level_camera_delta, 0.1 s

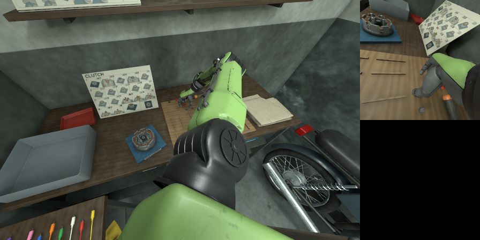R 36 604 596, 1 98 -17, -98 4 20, 31, tips 15 15 124, 15 79 126, 7 43 74, -10 40 66. Base. Head -66 52. Camera 679, 0 79 61, 100 0 0

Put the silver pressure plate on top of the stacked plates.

R549501520501516497499t500500500i500500500m500500500r500500500 B500500500
